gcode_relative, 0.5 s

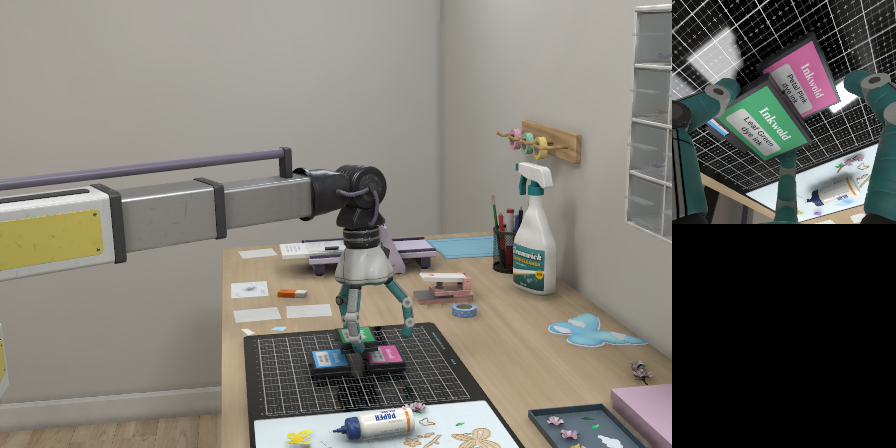R 320 -645 61, -7 -3 -100, -87 -48 8, 94, tips 0 -50 148, 55 32 147, -42 30 148. Camera -968 -439 548, 97 -12 -22, -13 -99 -3

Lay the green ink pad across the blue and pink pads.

G91 G1 X1.0 Y0.9 Z-15.5 A0.0 B0.0 C0.0 S79.3
